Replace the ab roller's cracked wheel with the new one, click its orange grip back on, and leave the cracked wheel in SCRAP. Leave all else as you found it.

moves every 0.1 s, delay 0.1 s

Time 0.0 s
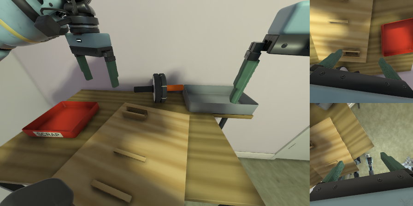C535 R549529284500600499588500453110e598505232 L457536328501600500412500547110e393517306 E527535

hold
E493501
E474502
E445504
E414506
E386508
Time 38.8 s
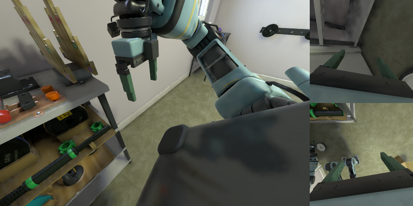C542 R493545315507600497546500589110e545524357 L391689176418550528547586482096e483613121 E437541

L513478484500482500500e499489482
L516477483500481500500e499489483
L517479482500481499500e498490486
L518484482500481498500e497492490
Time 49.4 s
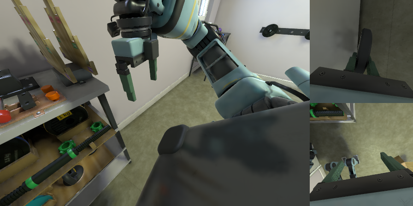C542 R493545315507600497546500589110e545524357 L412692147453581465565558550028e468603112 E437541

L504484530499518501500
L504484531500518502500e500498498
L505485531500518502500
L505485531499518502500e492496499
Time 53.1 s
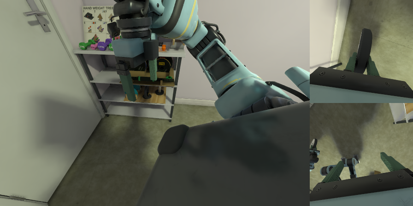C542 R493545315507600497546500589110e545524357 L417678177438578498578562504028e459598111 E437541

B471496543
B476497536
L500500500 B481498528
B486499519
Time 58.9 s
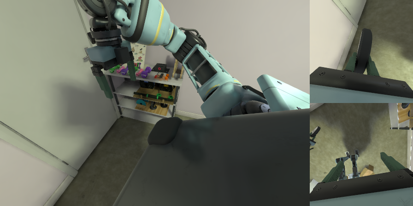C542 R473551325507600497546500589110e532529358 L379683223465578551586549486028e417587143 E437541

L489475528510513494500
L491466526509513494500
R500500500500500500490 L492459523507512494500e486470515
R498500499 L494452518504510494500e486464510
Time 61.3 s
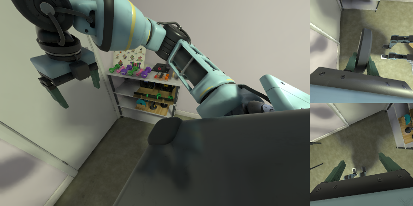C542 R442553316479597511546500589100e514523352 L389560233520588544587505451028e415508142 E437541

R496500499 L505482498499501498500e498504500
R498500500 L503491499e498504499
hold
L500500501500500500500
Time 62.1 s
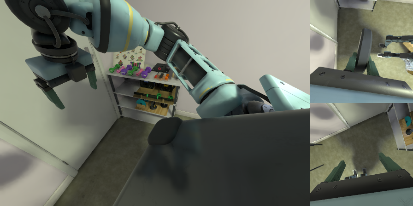C542 R440553315477597512546500589100e513523352 L391552232522588541587501450028e414509142 E437541

E572507
E604510
E629513
E645514
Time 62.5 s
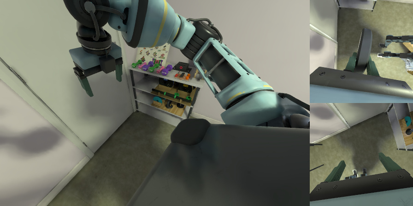C543 R464552327481597517567500574100e544522344 L395551259532588534571501430028e395508167 E452543

E651515
E647515
E632513
E607511
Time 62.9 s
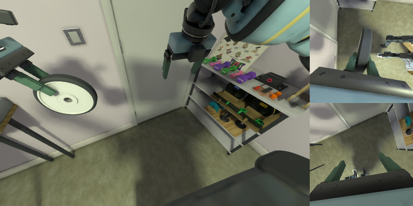C547 R529551330495597525598500520100e603521296 L433550316546588508515501401028e378507242 E488546

E575507
hold
hold
hold
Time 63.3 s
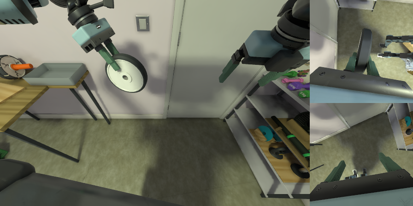C549 R565550311505597525598500481100e621520252 L471549335546588490477501403028e391506287 E510549

hold
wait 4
B500501500
B500502500
B500504500
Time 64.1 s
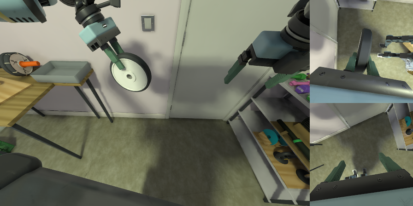C549 R567550310505597525598500479100e621520250 L473549336545588489475501403028e393506289 E512549

B500505500
B500506500
B500507500
B499509500
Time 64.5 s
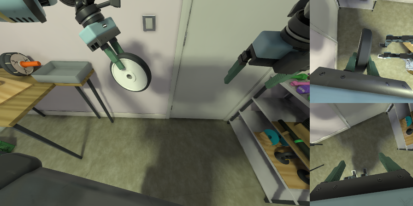C549 R567550310505597525598500479100e621520250 L473549336546588489475501403028e393506289 E512549

B499510500
B499511500
B500512500
B500513500
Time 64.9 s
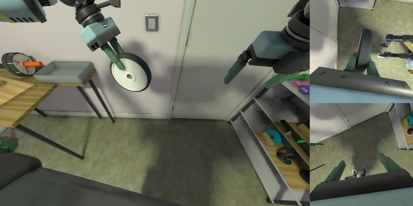C549 R567550310505597525598500479100e621520250 L473549336546588489475501403028e393506290 E512549

B499515500
B499516500
B499517500
B499518501
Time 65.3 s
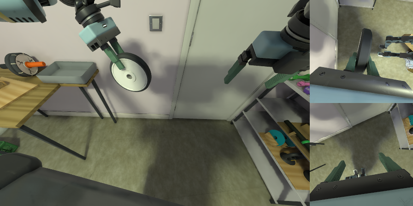C549 R567550310505597525598500479100e621520250 L473549336546588489475501403028e393506290 E512549

B499520501
B499521500
B499522500
B499522500
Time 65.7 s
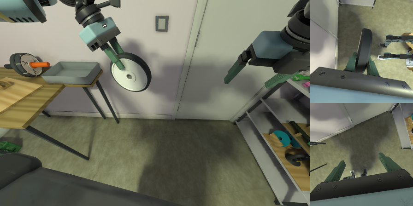C549 R567550310505597525598500479100e621520250 L473549336546588489475501403028e393506289 E512549

B498523500
B498525500
B499526500
B499527500
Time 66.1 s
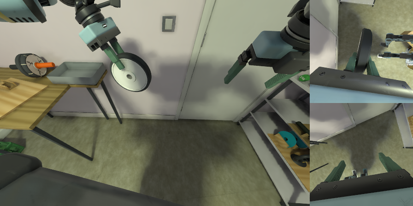C549 R567550310505597525598500479100e621520250 L473549336545588489475501403028e392506290 E512549

B498528500
B498529501
B498529501
B499530500
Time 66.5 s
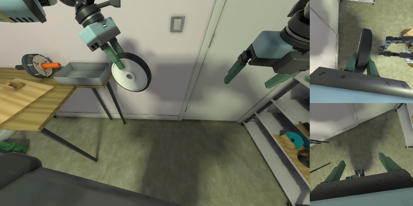C549 R567550310505597525598500479100e621520250 L473549336545588489475501403028e393506290 E512549

B499531500
B498532500
B498533500
B498534500
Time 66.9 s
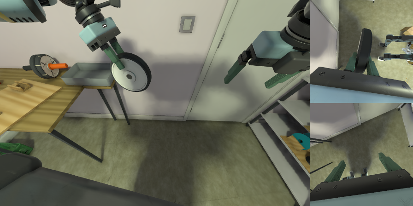C549 R567550310505597525598500479100e619520250 L473549336545588489475501403028e391506290 E512549

B498535501
B498535501
B498536500
B498536500
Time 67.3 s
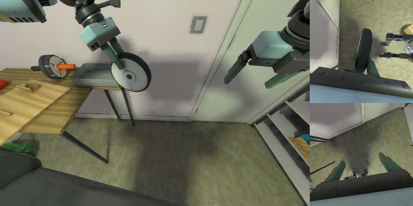C549 R567550310505597525598500479100e621520250 L473549336546588489475501403028e393506289 E512549

B498537500
B498537500
B498538500
B498539501
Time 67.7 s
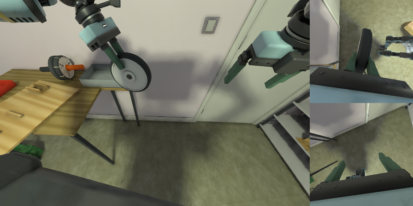C549 R567550310505597525598500479100e621520250 L473549336546588489475501403028e393506289 E512549

B498539501
L499500500 B498539500
B498539500
B498540500
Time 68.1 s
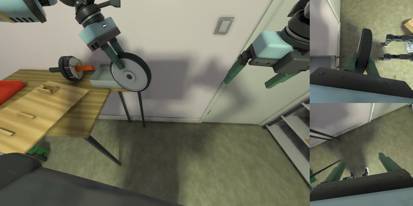C549 R567550310505597525598500479100e621520250 L473549336546588489475501403028e393506289 E512549

B497540501
B497541501
B498541500
B498541500
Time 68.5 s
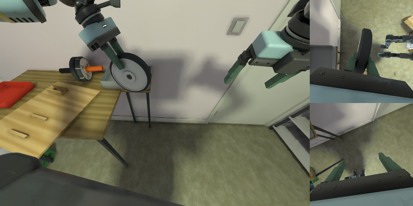C549 R567550310505597525598500479100e621520250 L473549336545588489475501403028e392506289 E512549

B498541500
B498541501
B498541501
B498541500
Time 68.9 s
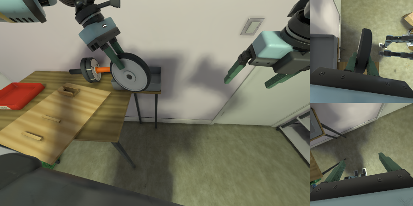C549 R567550310505597525598500479100e621520250 L473549336546588489475501403028e393506289 E512549

B498541500
B497541500
B497541500
B498541500
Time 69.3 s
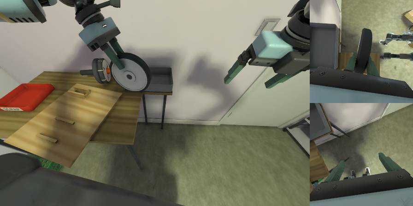C549 R567550310505597525598500479100e619520250 L473549336546588489475501403028e390506290 E512549

B498540501
B498540501
B498540500
B498540500
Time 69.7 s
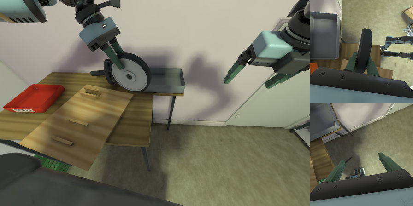C549 R567550310505597525598500479100e621520250 L473549336545588489475501403028e393506289 E512549

B498539500
B498539501
R500500500 B497538501
B497538500
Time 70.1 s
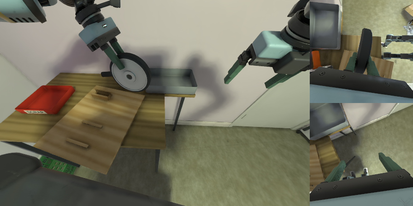C549 R567550310505597525598500479100e619520250 L473549336545588489475501403028e390506290 E512549

B498538500
B498537500
B498536500
B498536500
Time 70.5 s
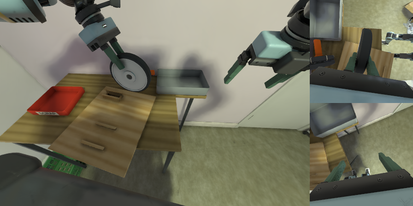C549 R567550310505597525598500479100e621520250 L473549336546588489475501403028e393506289 E512549

B498535501
B498534501
B499533500
B499533500
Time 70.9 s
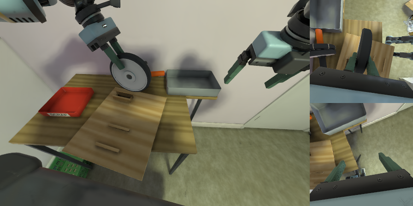C549 R567550310505597525598500479100e621520250 L473549336546588489475501403028e393506289 E512549

B498532500
B498532500
B498531500
B498530501
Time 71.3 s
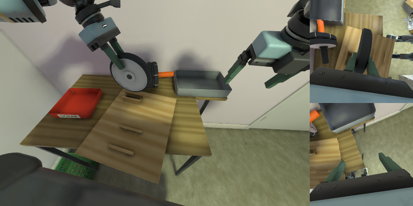C549 R567550310505597525598500479100e621520250 L473549336546588489475501403028e393506289 E512549

B498528501
B499527500
B499527500
B499526500
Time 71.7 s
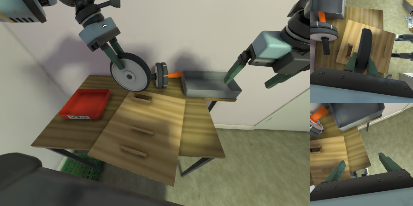C549 R567550310505597525598500479100e621520250 L473549336546588489475501403028e393506290 E512549

B498525500
B498524500
B499522500
B499521500
